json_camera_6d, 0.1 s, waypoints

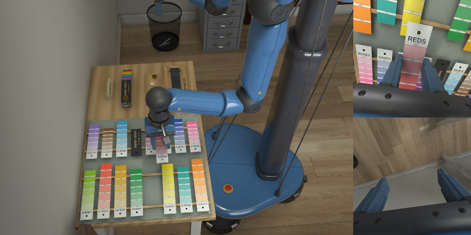R -79 -522 1779, 1 64 77, -6 77 -64, 94. L -52 91 1291, 1 65 76, -100 7 -5, 38. Base. Camera 1121, -1 -64 -77
{"right": {"position": [-0.079, -0.522, 1.779], "rotation": [0.998, 0.043, -0.049, -0.065, 0.766, -0.640], "gripper": 0.094}, "left": {"position": [-0.052, 0.091, 1.291], "rotation": [0.085, 0.753, -0.653, -0.996, 0.073, -0.046], "gripper": 0.038}, "base": [0.000, 0.000, 0.000]}

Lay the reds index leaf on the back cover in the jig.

{"right": {"position": [-0.079, -0.522, 1.779], "rotation": [0.998, 0.043, -0.049, -0.065, 0.765, -0.641], "gripper": 0.094}, "left": {"position": [-0.034, 0.013, 1.358], "rotation": [0.086, 0.758, -0.646, -0.996, 0.074, -0.046], "gripper": 0.034}, "base": [0.000, 0.000, 0.000]}
